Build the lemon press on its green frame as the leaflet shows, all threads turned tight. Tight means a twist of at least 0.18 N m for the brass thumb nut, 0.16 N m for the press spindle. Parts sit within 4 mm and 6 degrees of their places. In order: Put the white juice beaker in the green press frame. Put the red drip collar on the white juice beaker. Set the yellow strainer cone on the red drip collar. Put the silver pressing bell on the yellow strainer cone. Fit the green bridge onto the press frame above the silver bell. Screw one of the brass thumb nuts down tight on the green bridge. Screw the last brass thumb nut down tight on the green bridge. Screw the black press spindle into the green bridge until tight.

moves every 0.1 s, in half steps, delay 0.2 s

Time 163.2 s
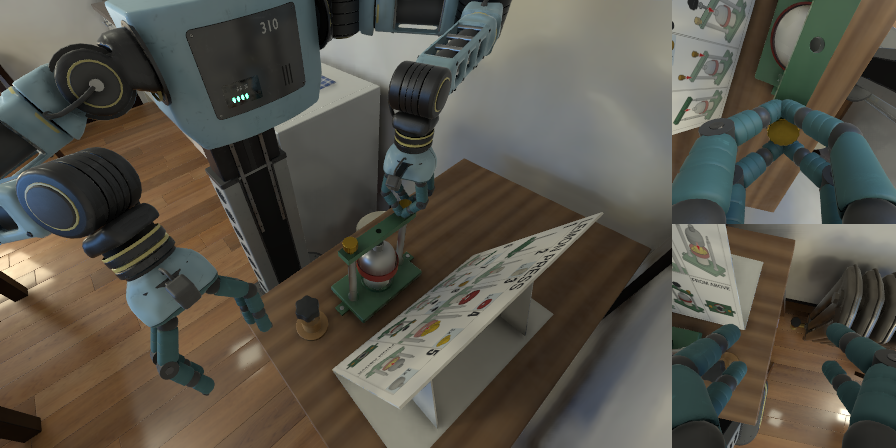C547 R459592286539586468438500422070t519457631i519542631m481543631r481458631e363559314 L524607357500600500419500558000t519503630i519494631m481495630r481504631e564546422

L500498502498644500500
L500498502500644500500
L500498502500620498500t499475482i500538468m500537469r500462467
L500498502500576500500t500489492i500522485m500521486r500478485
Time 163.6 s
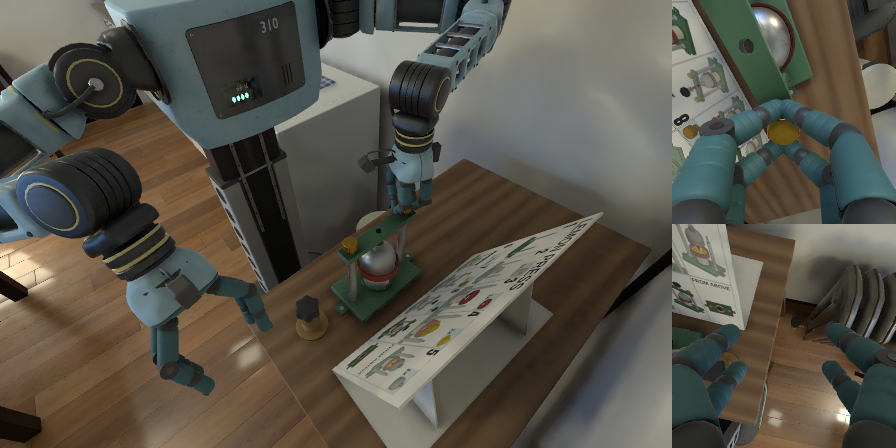C547 R459592286539586468438500422070t519457631i519542631m481543631r481458631e363558314 L524607357500600499486501599000t519503630i519494631m481495630r481504631e564544423

L500498502500536500500t500506500i500500498m500498499r500502498
Lt500513501i500490500m500489500r500512500
Lm500490501
Li500491501m500491501r500509501
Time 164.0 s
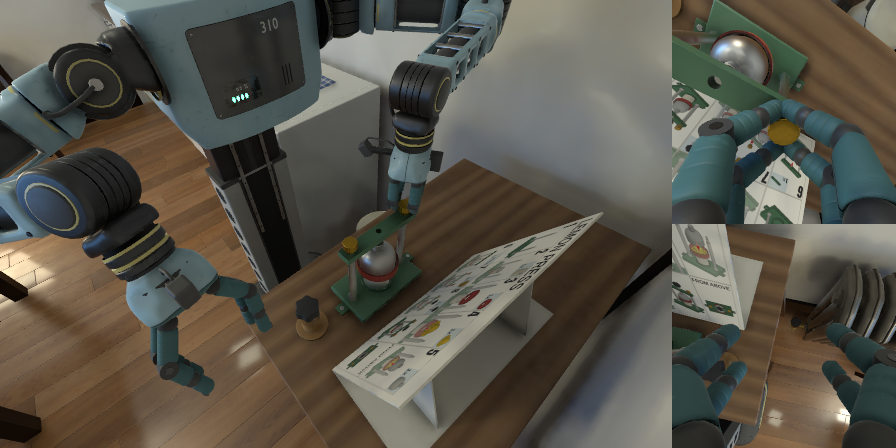C547 R459592286539586468438500422070t519457631i519542631m481543631r481458631e363558314 L524607357500600500538501593000t519505629i519494630m481494630r481505631e564544423

L500500502m500496501
hold
Li500500501
hold
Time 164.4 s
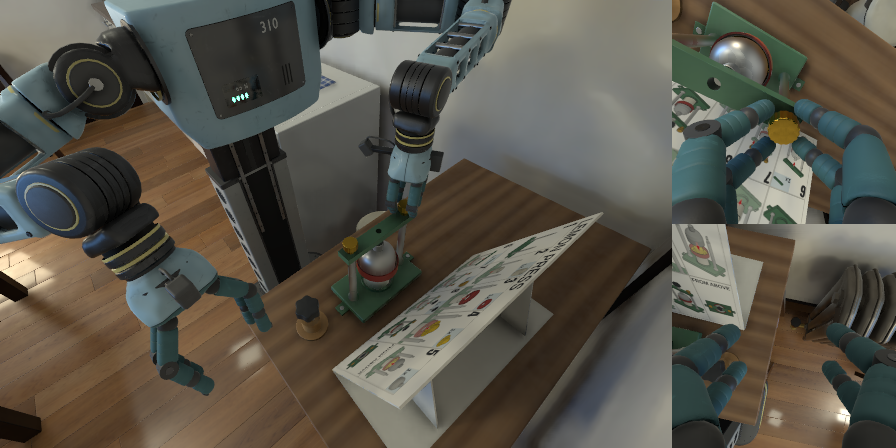C547 R459592286539586468438500422070t519457631i519542631m481543631r481458631e363558314 L524606357500600500539500592016t519516631i519484631m481484631r481516631e564544423

Li500501500
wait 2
L500500504500456500500t499509500i500490500m500491500r500509500
L500500504500410500500
L500500504500374500500m500492500r500508500e498498496
L500498502500362500500t500503500
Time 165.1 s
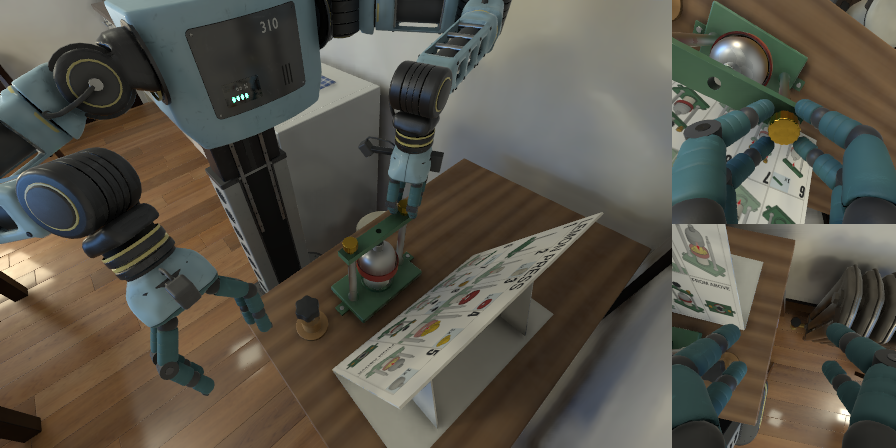C547 R459592286539586468438500422070t519457631i519542631m481543631r481458631e363558314 L524607357500600500535500594019t519518631i519483631m481482631r481518631e564544423

L500498502500360500500
L500498502500358500500
L498500504500358500500
L498500504500358500500
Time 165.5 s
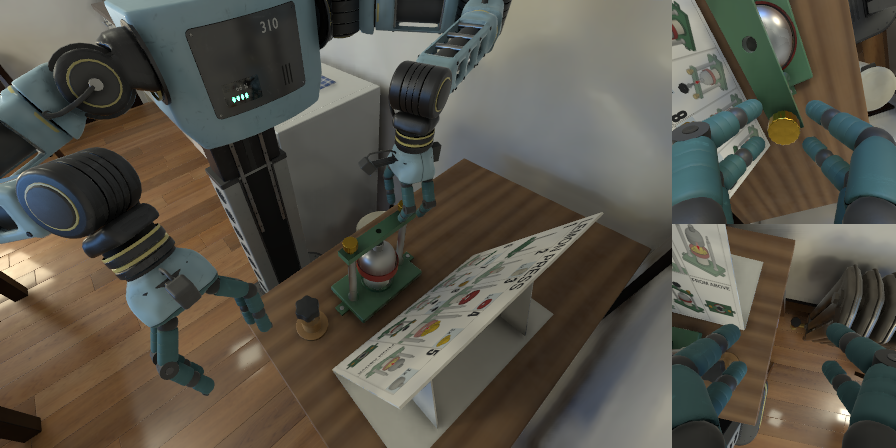C547 R459592286539586468438500422070t519457631i519542631m481543631r481458631e363558314 L524607357500600500463500593035t518525631i519474631m481475631r481525631e564544422

L498500504498358500500
L500500502500358500500e500502500
L500498502500358500500
L500498502500358500500
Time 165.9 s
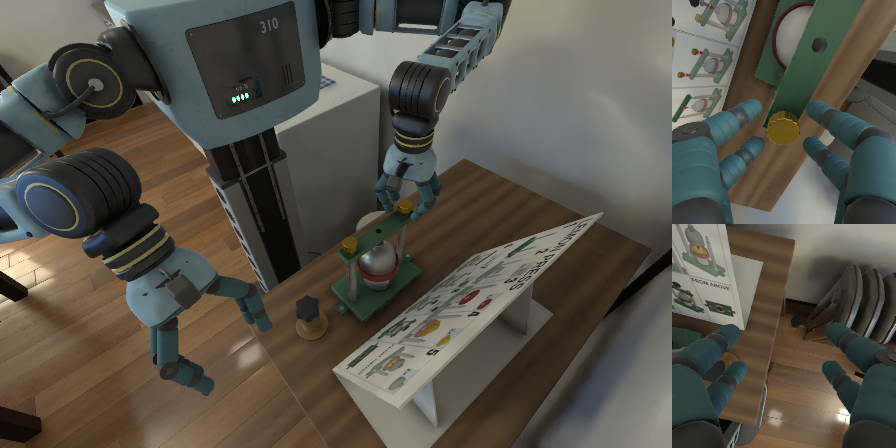C547 R459592286539586468438500422070t519457631i519542631m481543631r481458631e363558314 L524607357500600500408500538035t518525631i519474631m481475631r481526631e564546423

L498498504500358500500
L496500504500358500500
L494500506500358500500
L492500504500358500500e500504498
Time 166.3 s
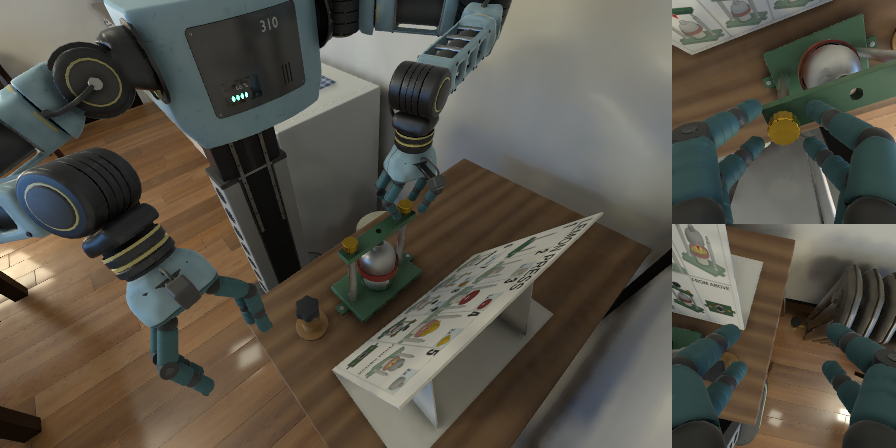C547 R459592286539586468438500422070t519457631i519542631m481543631r481458631e363558314 L524607357500600500408500460035t518525631i519474631m481475631r481526631e564546423

L490498502500358500500e498498492
L488498498500358500500
L488498494500358500500
L490498490500358500500
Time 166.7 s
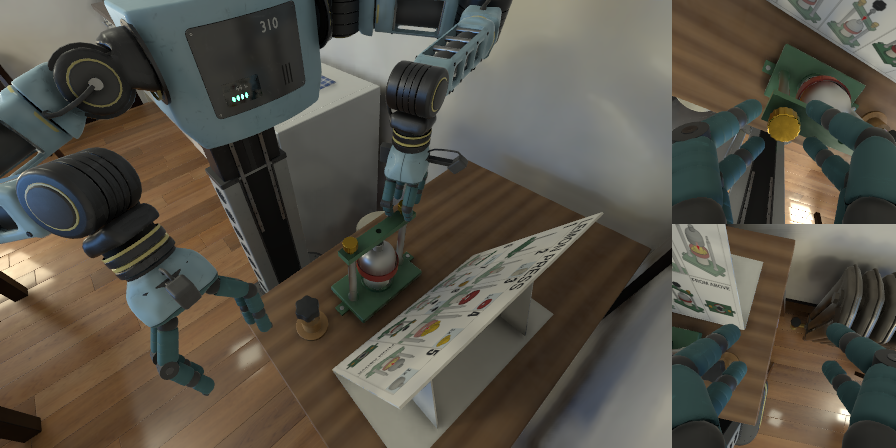C547 R459592286539586468438500422070t519457631i519542631m481543631r481458631e363558314 L523607358500600500465500406035t518525631i519474631m481475631r481526631e564547422

L496500488500358500500
L501500486500358500500
L505500484500358500500
L509498484500364500500t500495500i500505500m500505500r500495500
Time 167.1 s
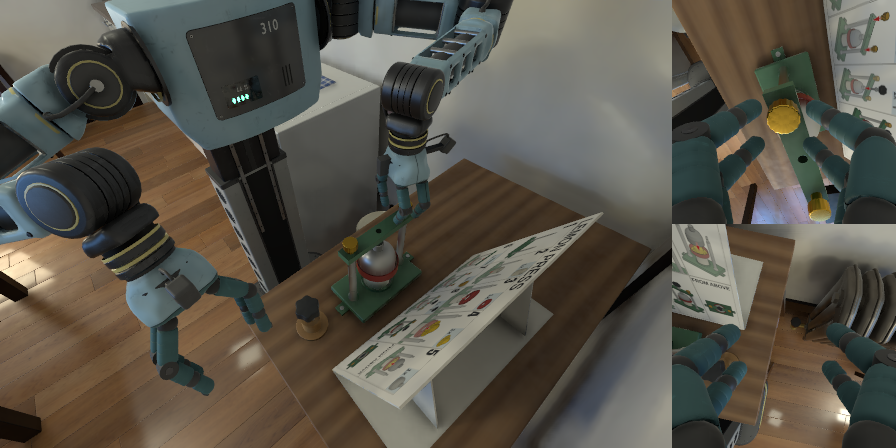C547 R459592286539586468438500422070t519457631i519542631m481543631r481458631e363559314 L521606356500600500543500410035t518525631i519474631m481475631r481526631e563548420

L508498488500402500500
L504498494498446500500t500495500i500505500m500505500r500495500
L502500500t500495500i500505500m500506500r500495500
Lt500495500i500505500m500505500r500495500
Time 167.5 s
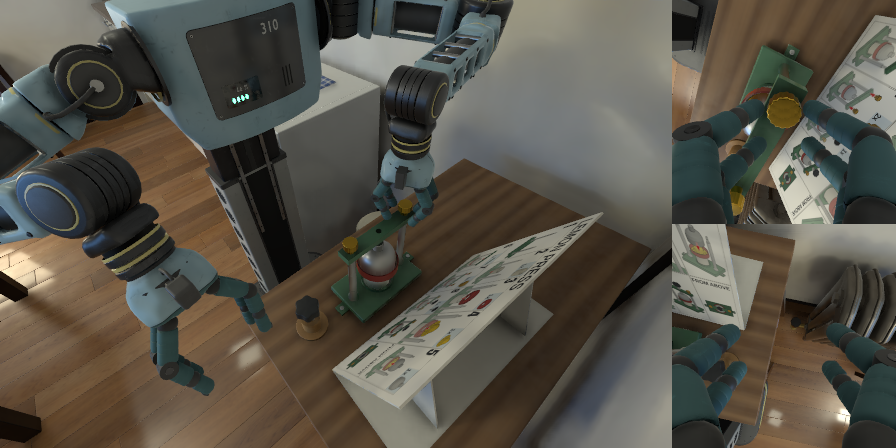C547 R459592286539586468438500422070t519457631i519542631m481543631r481458631e363559314 L522606353500600500593500463029t518522631i519477631m481478631r481523631e562549418

Lt500501500i500502500m500505500r500495500
Lt500501500i500500499m500506500r500495500
Lm500505500r500495500
Lm500505500r500495500
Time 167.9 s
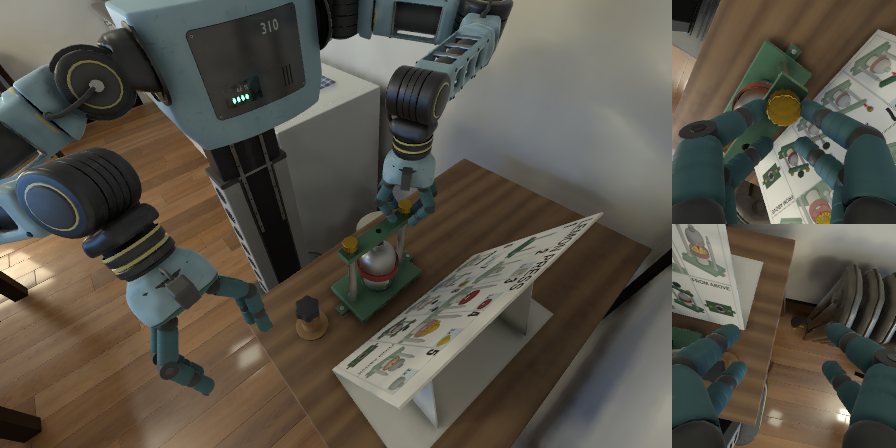C547 R459592286539586468438500422070t519457631i519542631m481543631r481458631e363559314 L523606353500600499596500472023t518520631i519480632m481483631r481517631e562550418

Lm500506500r500495500
Lm500505500r500495500
Li500499501m500506500r500495500
Lm500505500r500495500
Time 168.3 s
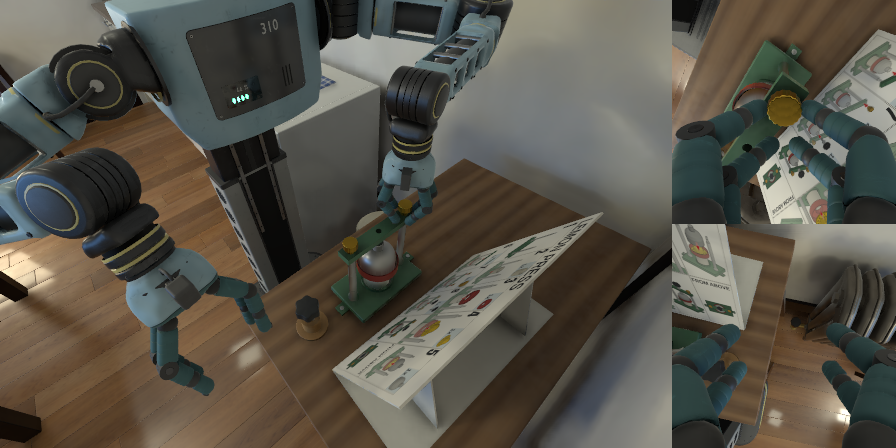C547 R459592286539586468438500422070t519457631i519542631m481543631r481458631e363559314 L523606353500600499596500472025t518521631i519479631m481489631r481512631e562550418

Lt500498499i500501500m500501499r500499499
Lt500486495i500519493m500518490r500483491
Lt500475489i500536481m500533476r500468477
Lt500469482i500544469m500540463r500460464
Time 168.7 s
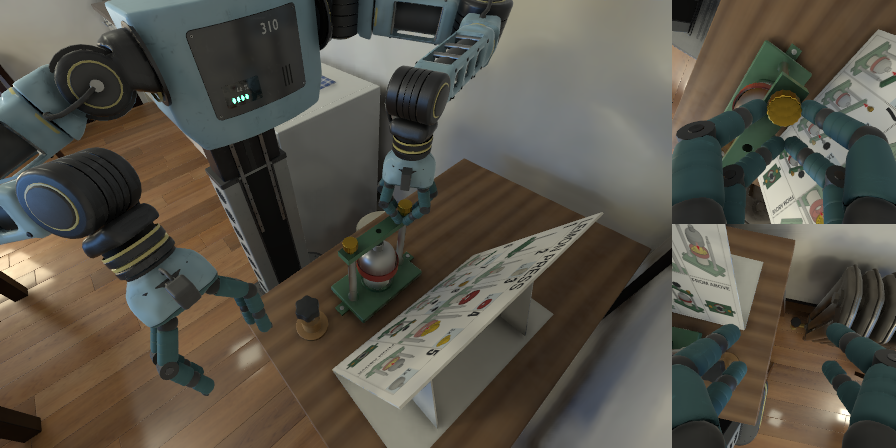C547 R459592286539586468438500422070t519457631i519542631m481543631r481458631e363559314 L523606353500600499596500472024t518520631i519479631m481494631r481508631e562550418

Lm500539465
Lt500470483m500539465
Lr500461466
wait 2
L494498506500528500500
L490498508500558500500
L486498509500580500500e500492498
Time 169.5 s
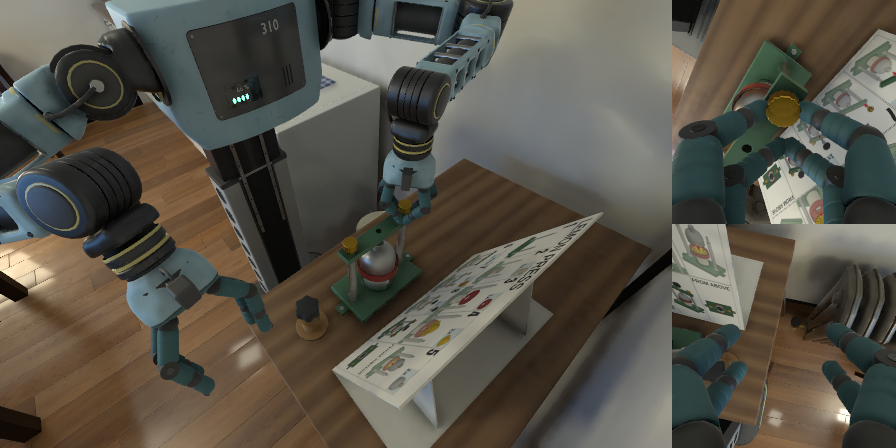C547 R459592286539586468438500422070t519457631i519542631m481543631r481458631e363559314 L523607353500600499596500471019t518517630i519482630m481496630r481505630e562550419

L486498511500590498500e498488494
L487498514500592498500
L487498516500592498500
L489496516500592500500
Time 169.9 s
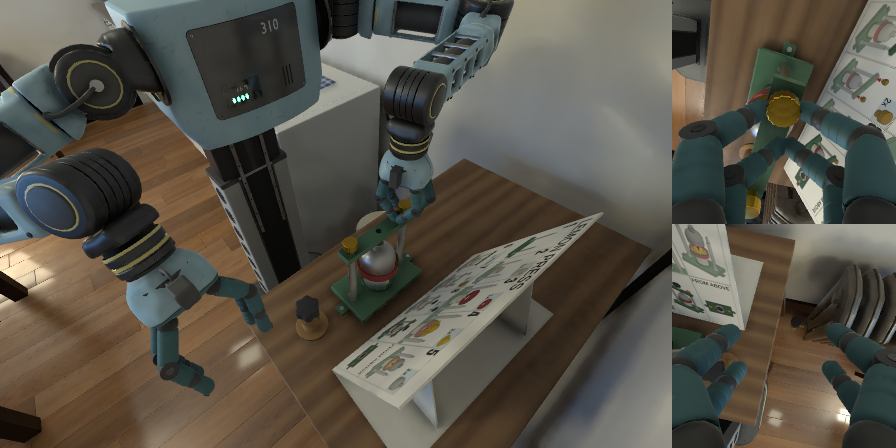C547 R459592286539586468438500422070t519457631i519542631m481543631r481458631e363558314 L521607353500600500579500439019t518517630i519482630m481496630r481505630e562549418

L491496518500592500500
L493496520500592500500
L495498520500592500500
L497498520500592498500
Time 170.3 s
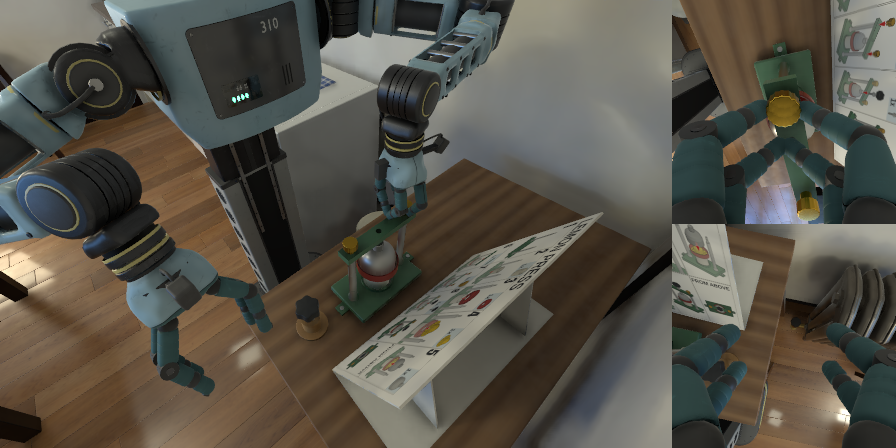C547 R459592286539586468438500422070t519457631i519542631m481543631r481458631e363558314 L520607355500600500538500408019t518517630i519482630m481496630r481505630e563548419

L501496520500594498500
L503496520500594500500
L505496518500592500500
L507496518498592500500
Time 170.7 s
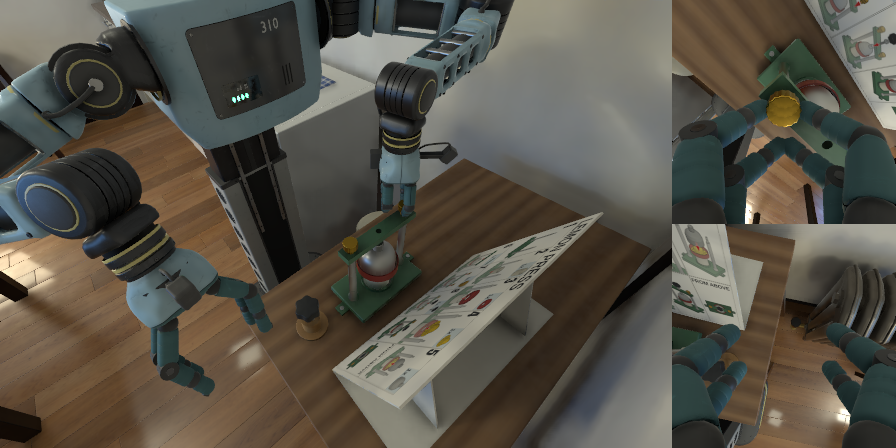C547 R459592286539586468438500422070t519457631i519542631m481543631r481458631e363558314 L519607358500600500487500401019t518517630i519482630m481496630r481505630e563548421

L509496516498592500500
L509496516498592500500e503488514
L511496514500592498500
L514496513500592498500
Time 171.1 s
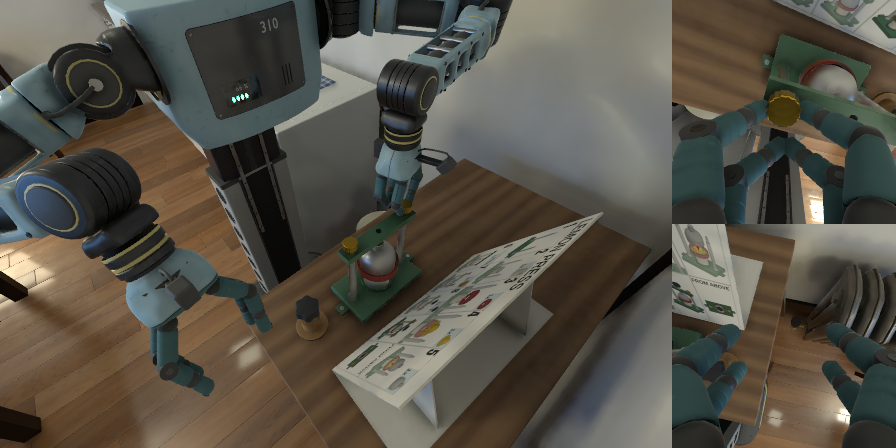C547 R459592286539586468438500422070t519457631i519542631m481543631r481458631e363558314 L520607360500600500439500421019t518517630i519482630m481496630r481505630e564547423

L514496511500592500500
L516496509498592500500
L516496507498592500500
L516496505498592500500
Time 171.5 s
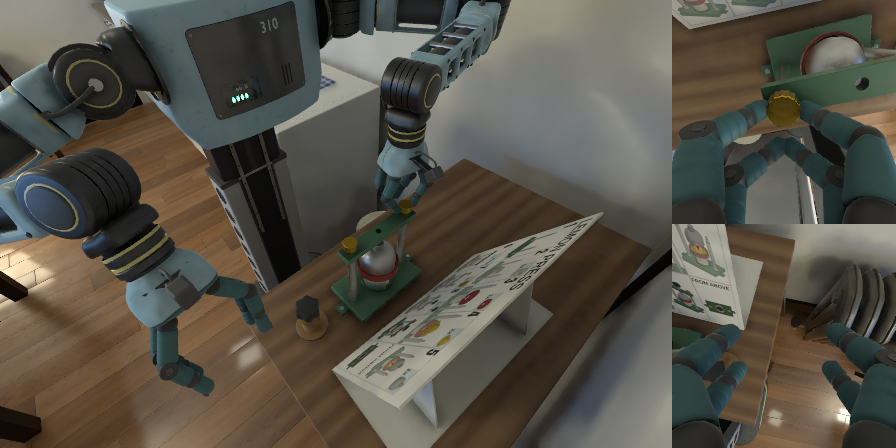C547 R459592286539586468438500422070t519457631i519542631m481543631r481458631e363558314 L522607362500600500407500462019t518517630i519482630m481496630r481505630e565546425

L516496503500592500500
L516496501500592500500
L514496499500588500500
L510496498498564500500
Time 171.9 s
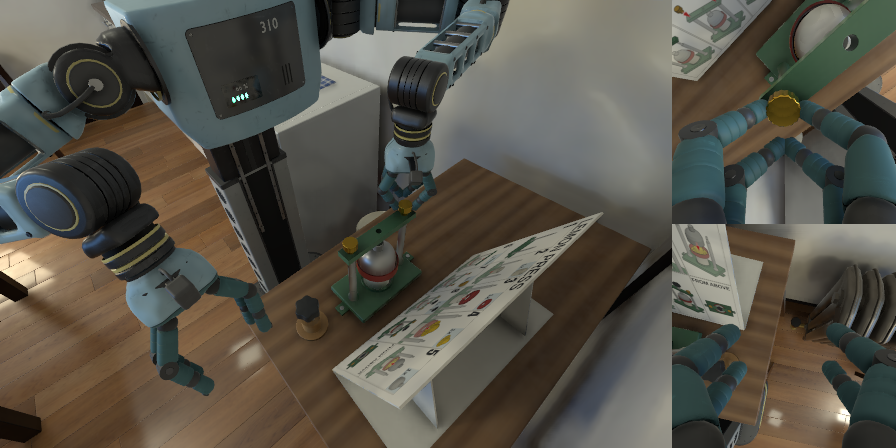C547 R459592286539586468438500422070t519457631i519542631m481543631r481458631e363558314 L525607362500600500401500513019t519517630i519482630m481496630r481505630e565546427

hold
hold
hold
hold
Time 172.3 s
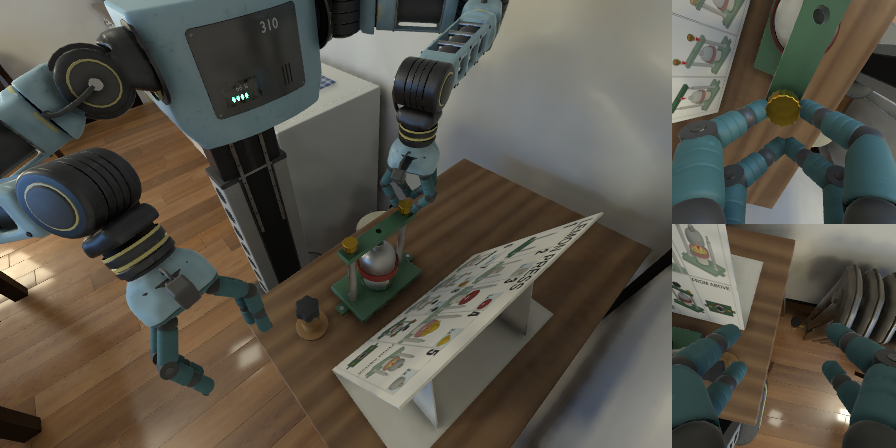C547 R459592286539586468438500422070t519457631i519542631m481543631r481458631e363558314 L526607362500600500413500550019t520517630i519482630m481496630r481505630e565546427

hold
Lt499484493i500525488m500523485r500477486
Lt500499500i500499500m500499500r500499500
Lt500502500i500498500m500498500r500502500
Lt500504500i500496500m500496500r500504500
L500498504500502500500t500507500i500493500m500488500r500513500
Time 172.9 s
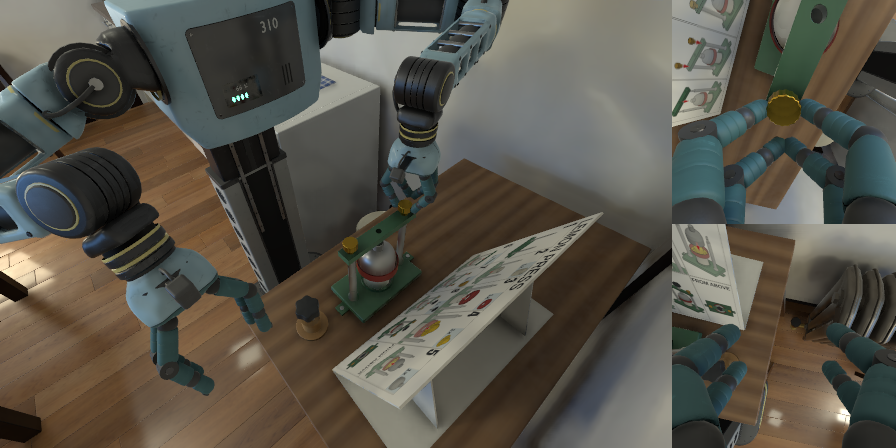C547 R459592286539586468438500422070t519457631i519542631m481543631r481458631e363558314 L526607361500600500414500551022t520519630i519481631m481494630r481507630e565546427

L500500504t499508500i500493500m500484500r500514500
Lt499504501i500498501r500512501
L500500502t499498500i500502500
Lt499496500i500505500m500504500r500496500
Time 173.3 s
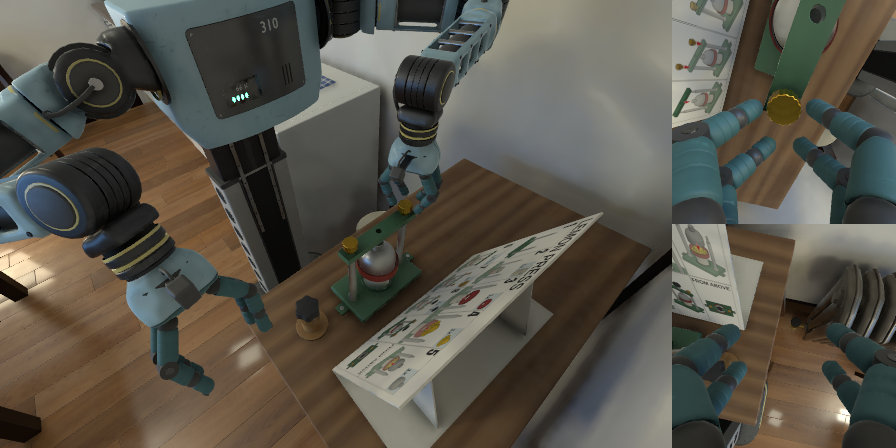C547 R459592286539586468438500422070t519457631i519542631m481543631r481458631e363558314 L527606361500600500415500552036t519526630i519474631m481483631r481518630e565545428

Lt500496500i500505500m500504500r500495500
Lt500496501i500505500
Lt500496500i500505500m500504500r500495500
Lt500495500i500505500r500495500
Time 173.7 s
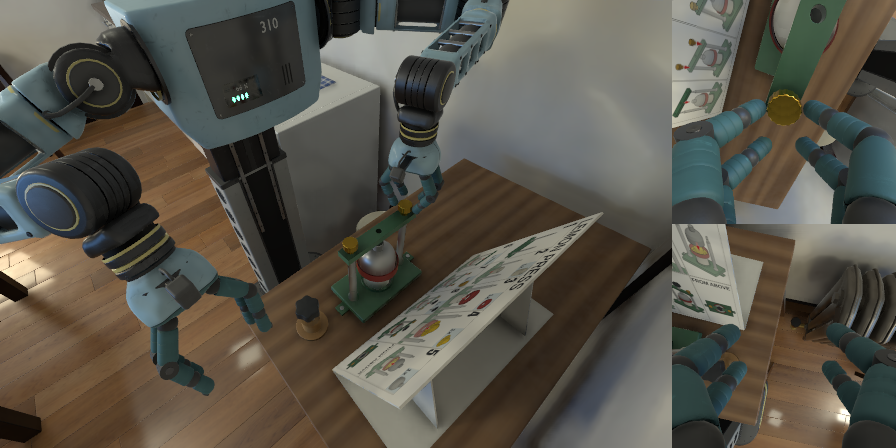C547 R459592286539586468438500422070t519457631i519542631m481543631r481458631e363558314 L527606361500600500415500552028t519523631i519478631m481482631r481518631e565545427

Lt500495500i500501500m500504501
Lt500501500m500504501r500495500
Lt500501499i500500499m500504500r500495500
Lm500505500
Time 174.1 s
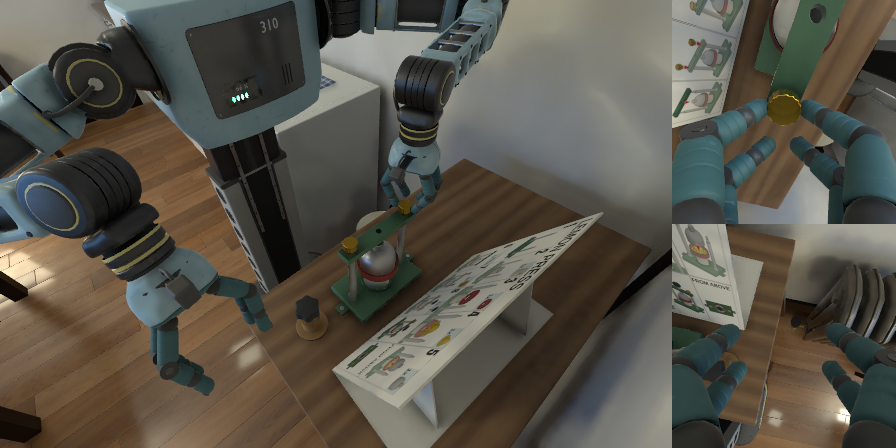C547 R459592286539586468438500422070t519457631i519542631m481543631r481458631e363558314 L527606361500600500415500552023t519519632i519480632m481486631r481513631e565545427

Lm500506500r500495500
Lt500501500r500495500
Lm500505500
Lt500495499i500509497m500509496r500492496
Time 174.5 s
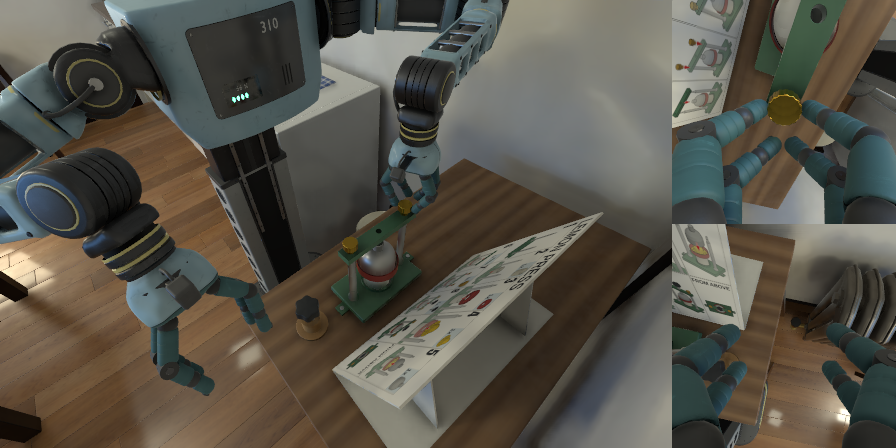C547 R459592286539586468438500422070t519457631i519542631m481543631r481458631e363558314 L527606361500600500415500552025t519521631i519480631m481491631r481508631e565545428

Lt500482493i500528488m500526484r500475484
Lt500472485i500541474m500538468r500463468
Lt500471484i500543470m500540464r500461465
L500498502500506500500t500471484r500461465
L502498500500518500500
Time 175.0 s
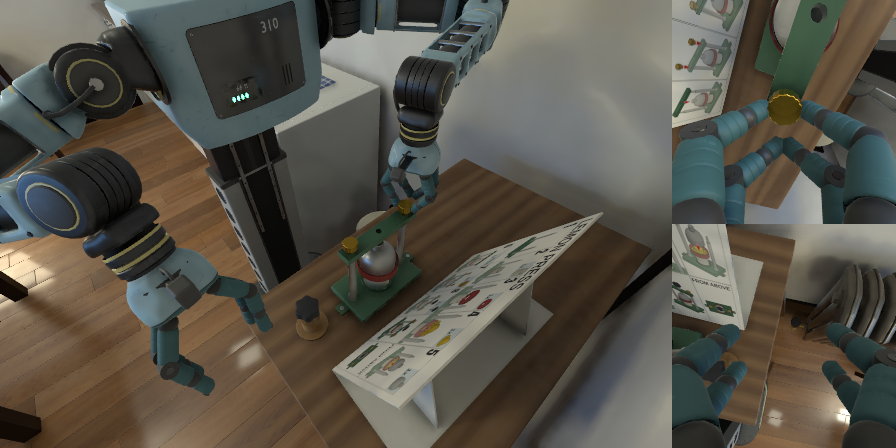C547 R459592286539586468438500422070t519457631i519542631m481543631r481458631e363558314 L527607361500600500415500552019t519518629i519483630m481495630r481504630e565545428

L502498500500530500500t500472485
L504498498500536500500e500494498
L504498498500538500500
L504498498500540500500
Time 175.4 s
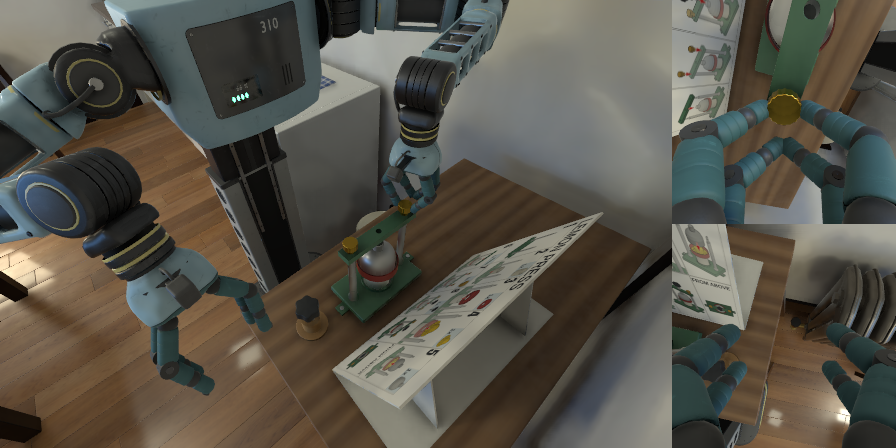C547 R459592286539586468438500422070t519457631i519542631m481543631r481458631e363558314 L527607361500600500420500560019t519518629i519483630m481495630r481504630e565545427

L502498498500534500500
hold
Li500543469
hold
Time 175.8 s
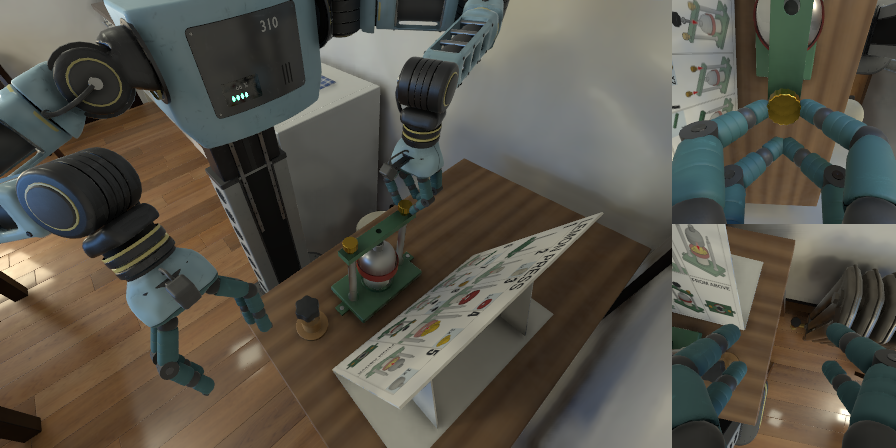C547 R459592286539586468438500422070t519457631i519542631m481543631r481458631e363558314 L528607361501600500434500575019t520518629i519483630m481495630r481504630e565545427

L500498502498504502500
hold
hold
hold
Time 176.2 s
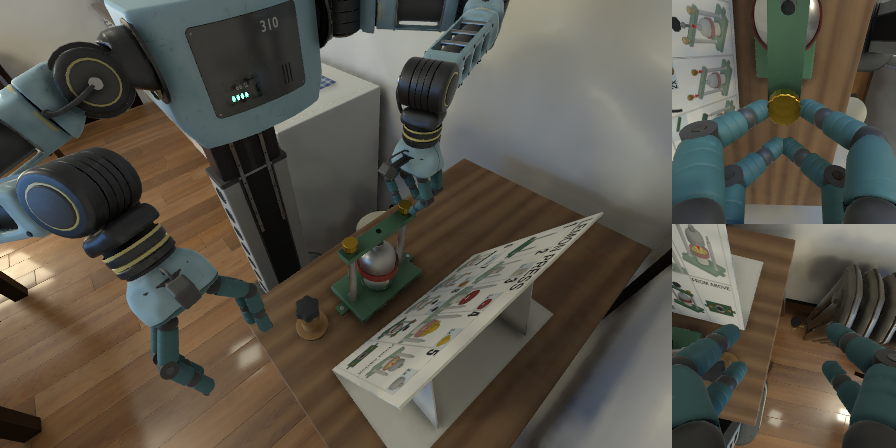C547 R459592286539586468438500422070t519457631i519542631m481543631r481458631e363558314 L528607360500600500435500576019t520518629i519483630m481495630r481504630e565545427

Lt499478490i501535479m500532476r500469476
Lt500492497i500513495m500512493r500488493
Lt500501500i500499500m500499500r500501500
Lt500503500i500497500m500497500r500503500
Lt499505500i500495500m500495500r500505500
Lt499509501i500492500m500484500r500517500
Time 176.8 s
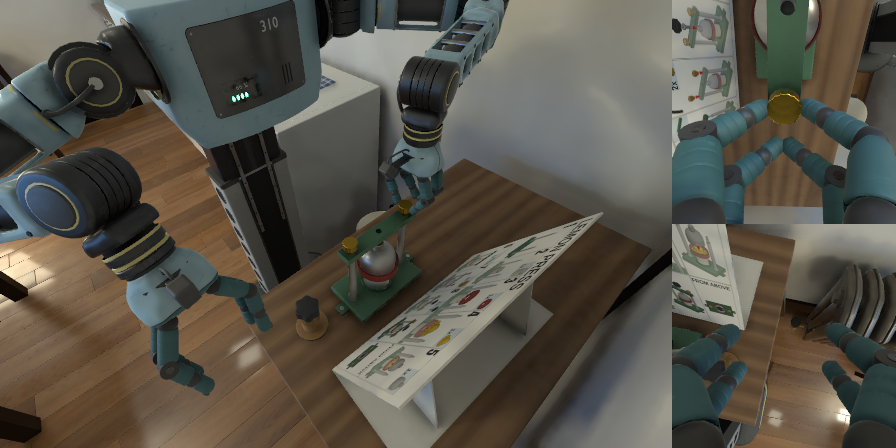C547 R459592286539586468438500422070t519457631i519542631m481543631r481458631e363558314 L528606360500600499436500576023t520520630i519481630m481493631r481506630e565545428

Lt499508501m500484500r500517501
Lt499503501i500498500
Lt499498500
Lt499497500m500497500r500503500
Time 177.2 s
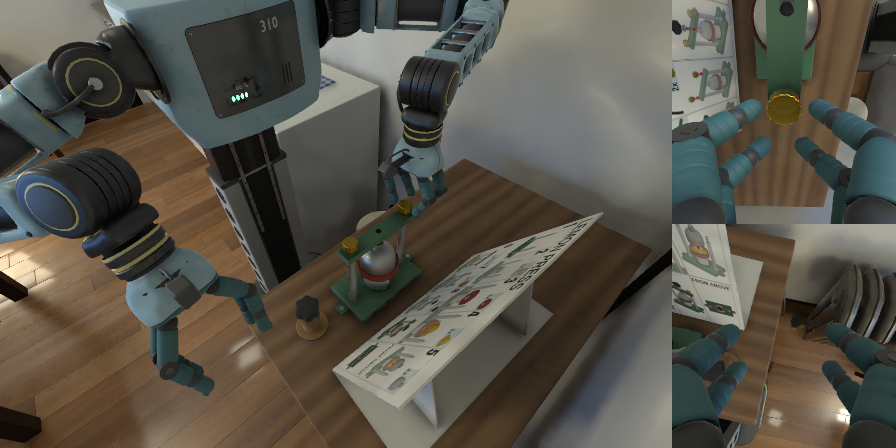C547 R459592286539586468438500422070t519457631i519542631m481543631r481458631e363558314 L528606360500600499436500577038t519528630i519474631m481479631r481520631e565545428

Lr500502500
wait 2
R502502508502492502500 L498490502
R503504516504480504500 L500478502
R509510526506462510500 L502452502500498500500
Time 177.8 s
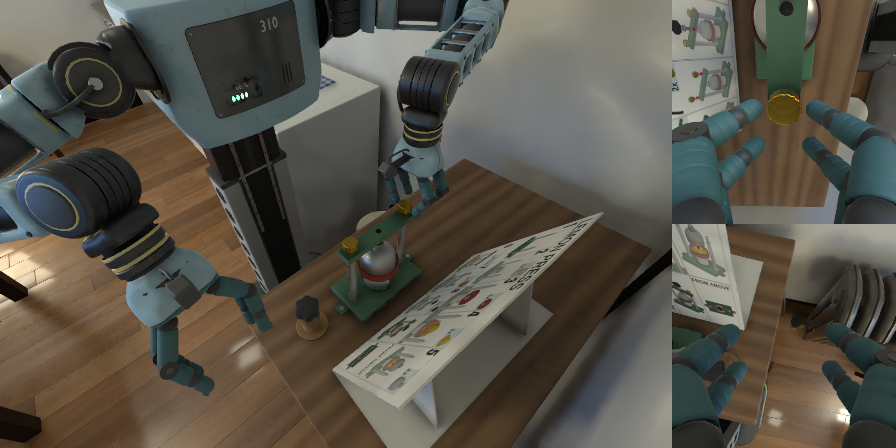C547 R459592286539586468438500422070t519457631i519542631m481543631r481458631e363558314 L528606360500600499436500577034t518525630i519475631m481475631r481525631e565545428

R515514537507446514500 L506432504498492502500
R518518545507434518500 L522432507494474506500
R522520551507426518500t500501500m500499500 L538448509488456512500
R524522555505422520500 L554476514483440515500
